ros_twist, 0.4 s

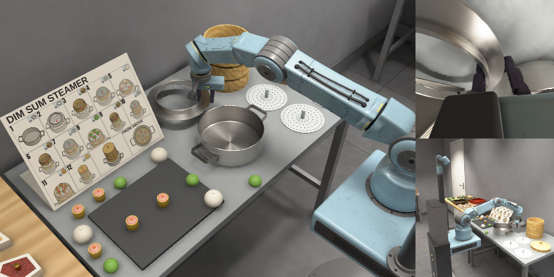R 754 47 55, 0 0 -100, -77 -64 0, 32. Base. Camera -120 917 1085, 49 -51 -70, -72 -70 1

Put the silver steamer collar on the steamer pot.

twist: {linear: {x: -0.118, y: -0.015, z: 0.121}, angular: {x: 0.00, y: 0.00, z: 0.42}}
gripper: {position: 0.020}
cmd_vel: {linear: {x: 0.000, y: 0.000}, angular: {z: 0.000}}
